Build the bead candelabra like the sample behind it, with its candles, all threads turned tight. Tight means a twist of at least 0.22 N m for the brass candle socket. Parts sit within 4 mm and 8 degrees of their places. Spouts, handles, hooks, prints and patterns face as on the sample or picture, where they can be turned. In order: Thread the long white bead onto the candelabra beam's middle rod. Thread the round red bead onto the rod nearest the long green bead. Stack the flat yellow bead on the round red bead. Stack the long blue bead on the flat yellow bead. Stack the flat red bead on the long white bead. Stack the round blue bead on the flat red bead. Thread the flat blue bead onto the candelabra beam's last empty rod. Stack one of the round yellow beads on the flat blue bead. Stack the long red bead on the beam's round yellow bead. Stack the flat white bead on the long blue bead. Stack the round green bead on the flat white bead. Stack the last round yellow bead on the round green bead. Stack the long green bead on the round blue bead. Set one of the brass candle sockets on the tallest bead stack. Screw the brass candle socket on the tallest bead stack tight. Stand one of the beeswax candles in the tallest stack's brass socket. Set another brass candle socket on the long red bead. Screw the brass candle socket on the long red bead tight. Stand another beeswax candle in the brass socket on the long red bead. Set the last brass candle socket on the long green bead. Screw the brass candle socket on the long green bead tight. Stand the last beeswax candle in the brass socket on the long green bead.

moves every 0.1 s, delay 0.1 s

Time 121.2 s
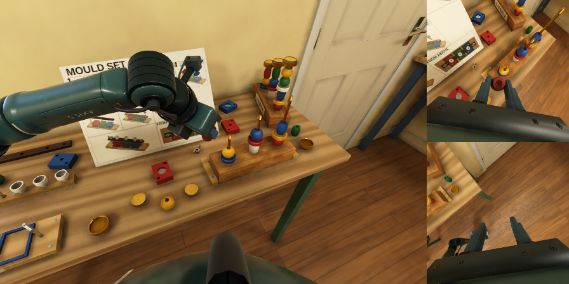C544 R635551323501597526600500496052e635532242 L499579338532583545581500441029e407550304

L517506506500502499500
L506505504
L502502501
hold
hold
hold
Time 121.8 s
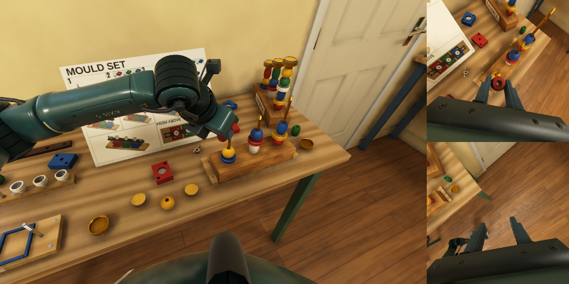C544 R635551323501597526600500496052e635532241 L506581340534583544579500439029e415551307

L502500503
L505500506
L509500511
L511501513
L510502512
L507504509
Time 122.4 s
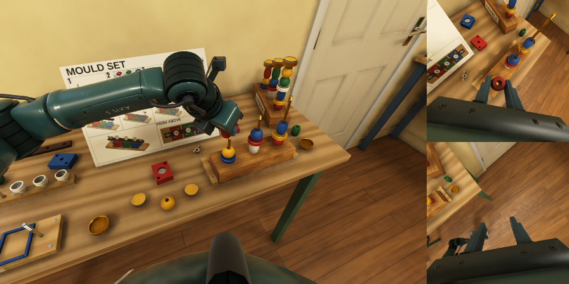C544 R635551323501597526600500496052e635532241 L509581344534583544579500439029e418551309

L503506505
L501508501
L500510500
L500511500
L499515500
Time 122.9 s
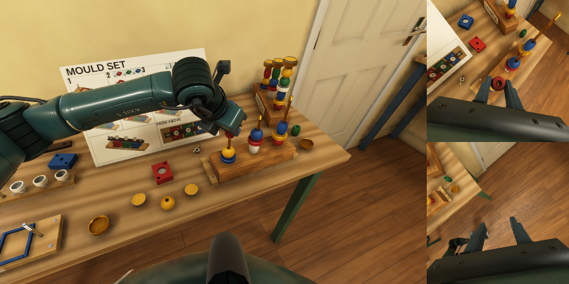C544 R635551323501597526600500496052e635532241 L511584346534583544579500439029e420553309

L499518500
L500520500
L500518500e499505498
L500514500
L500508500
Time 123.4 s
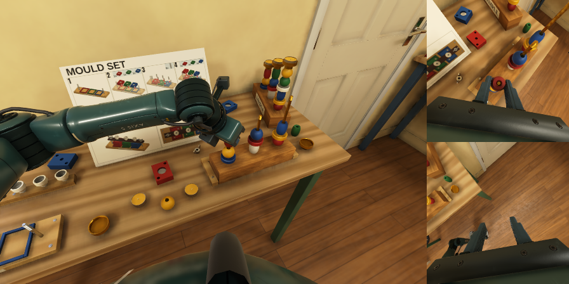C544 R635551323501597526600500496052e635532241 L511593346534583544579500439029e419557308

hold
hold
L500500500
hold
L500500500500500500516
hold
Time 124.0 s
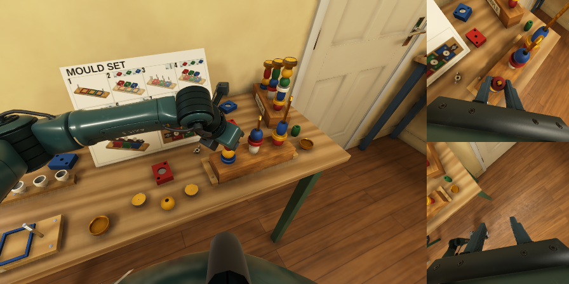C544 R635551323501597526600500496052e635532241 L511596346534583544579500439029e419558308

hold
hold
L500499499
L497492496
L491484492500500500514
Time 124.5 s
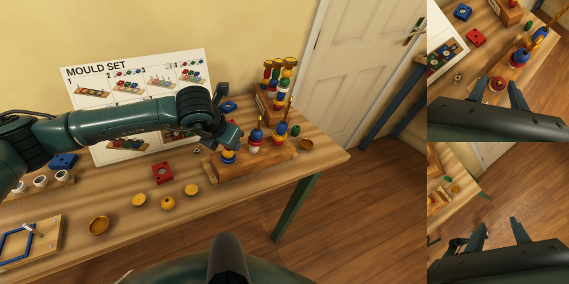C544 R635551323501597526600500496052e635532241 L511596346534583544579500439045e419558308

L481476487
L471472483
L461473480
L453479480
L447488482499500501500
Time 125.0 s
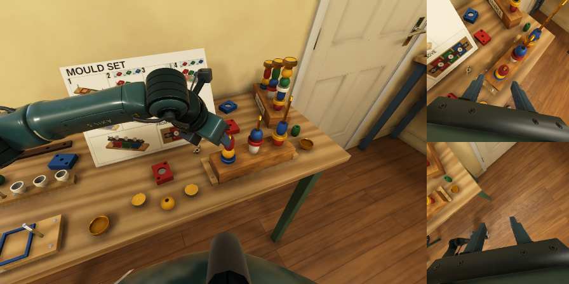C544 R635551323501597526600500496052e635532241 L500584339534583544579500439059e408552304

L444494484
L443500485499500501500
L442503486
L443505486
L444506485499500501500
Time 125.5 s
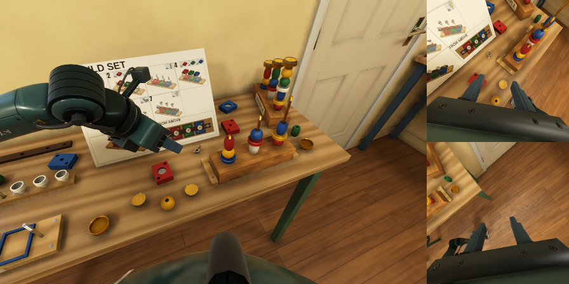C544 R635551323501597526600500496052e635532241 L471581330534584543579500439059e383549283

L444506484
L444506483
L445505481500500501500
L446505479
L446506478e497475433
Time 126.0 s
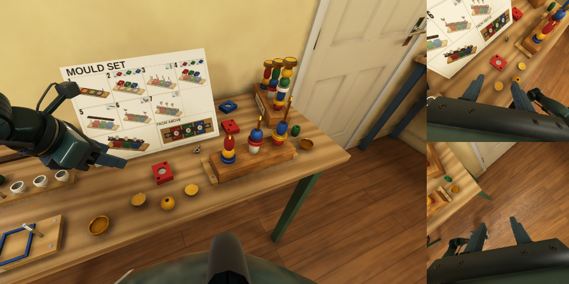C544 R635551323501597526600500496052e636532241 L443584321533584543579500439059e368539249

L445506477
L446505477
L447505475
L447505474500500501500
L448505473e516494458
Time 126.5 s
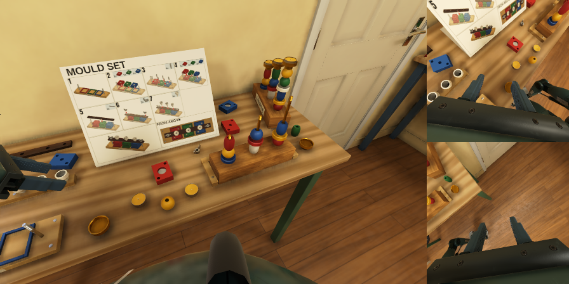C544 R635551323501597526600500496052e635532241 L415586309533584543579499439059e370527216

L448506473500500501500e515501463
L448507473500499501500
L448507473500498501500
L449508473500497500500
L449509472500496500500
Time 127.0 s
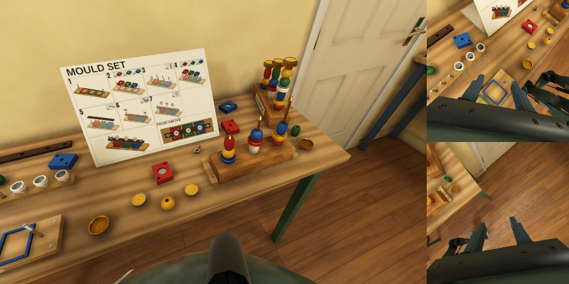C544 R635551323501597526600500496052e635532241 L388589295532584544580500441059e378526198

L449509472500495500500e508507487
L449510473500494501500e506508490
L449511473500493500500e505510491
L449512473500491500500e503510494
L449512472500490500500
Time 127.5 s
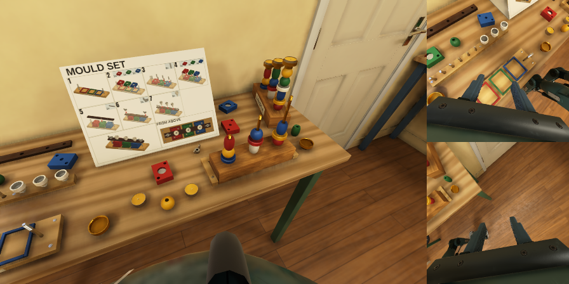C544 R635551323501597526600500496052e635532241 L362594280528584547586500449059e382529191

L450514473500490500500
L451516473500489500500
L452519474500489500500
L454523475500489501500
L460528478501490501500
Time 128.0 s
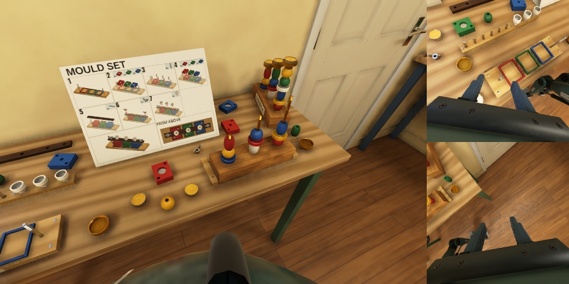C544 R635551323501597526600500496052e635532241 L336602265520583552594499465059e381535191

L468531482500492500500
L480526489500495500500
L491519496e497514506
L498510499
hold
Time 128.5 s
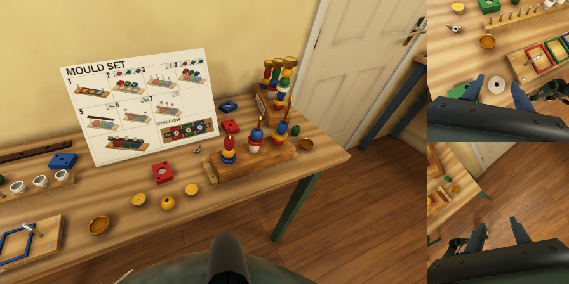C544 R635551323501597526600500496052e636532241 L323615258514583555597500476059e378544196

hold
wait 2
L500501500
L501504500
L501507501
L502510501
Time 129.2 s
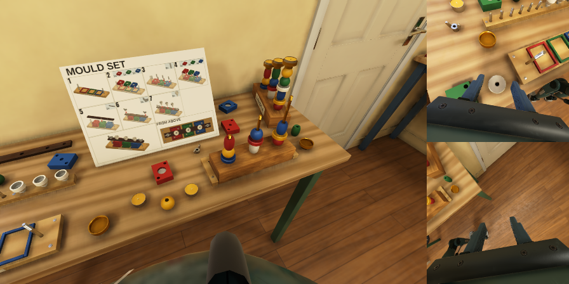C544 R635551323501597526600500496052e635532241 L323616258513583554597500476059e378545196

L501511501
L500510500
L500507500
L500504500
hold
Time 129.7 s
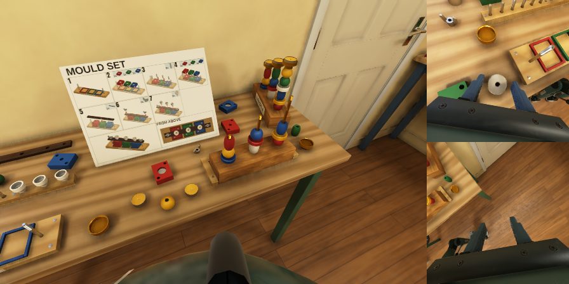C544 R635551323501597526600500496052e635532241 L323621258513583554597500476059e378547197

hold
L500500500500500500478
hold
hold
hold
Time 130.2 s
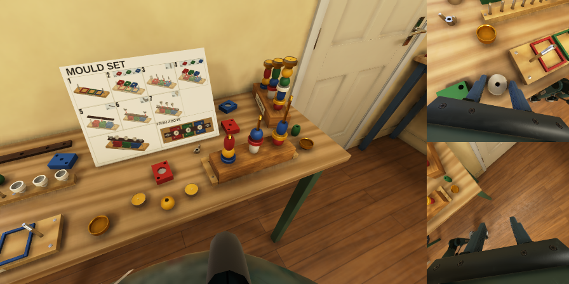C544 R635551323501597526600500496052e635532241 L323622258513583554597500476045e378547197

hold
hold
L501491500
L503480502
L510465506500502500500
L519455512500504500500
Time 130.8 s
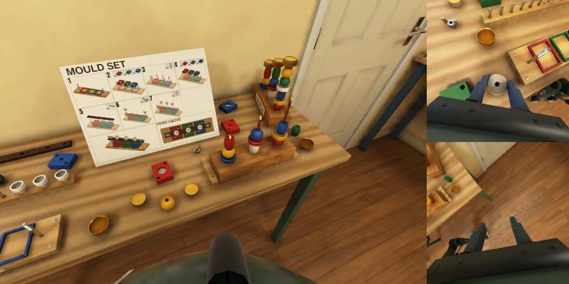C544 R635551323501597526600500496052e636532242 L324618258513583554597500476043e379545196

L527454518500506500500
L532461522500507500500e507482490
L536468524500508499500e506485493
L539472526501508499500e504485496
L544475529501509499500e502487499
